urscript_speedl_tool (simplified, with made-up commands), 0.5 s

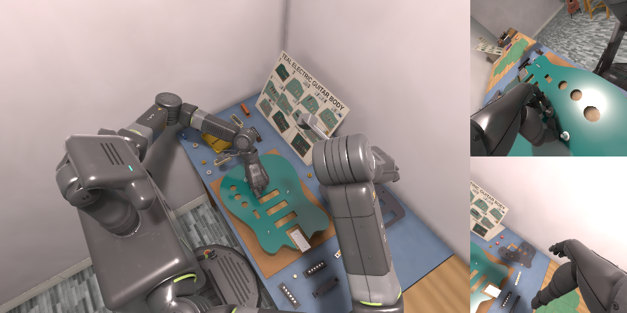R 205 550 282, 0 100 0, 86 0 51, 96, tips 15 -12 123, 21 106 124, 4 106 125, -13 107 122, -28 104 102. L -14 1015 500, 0 100 1, -35 -1 94, 16, tips 17 -25 107, 17 -69 108, 6 -44 74, -10 -41 64, -22 -40 58. Base. Camera 1890, -7 84 54, 100 9 0

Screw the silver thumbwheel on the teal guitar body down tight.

right: speedl(in_tool([-0.002, 0.001, 0.001, 0.00, 0.00, 0.00]), a=5)
right: rq_move(0)
right: set_thumb([0.000, 0.000, 0.000])
right: set_index([0.000, 0.000, 0.000])
right: set_middle([0.000, 0.000, 0.000])
right: set_ring([0.000, 0.000, 0.000])
right: set_little([0.000, 0.000, 0.000])
left: speedl(in_tool([-0.002, 0.001, 0.010, 0.00, 0.02, -0.56]), a=5)
left: rq_move(212)
left: set_thumb([0.000, 0.000, 0.000])
left: set_index([0.000, 0.000, 0.000])
left: set_middle([0.000, 0.000, 0.000])
left: set_ring([0.000, 0.002, 0.003])
left: set_little([0.001, 0.002, 0.004])
set_base([0.000, 0.000, 0.000])
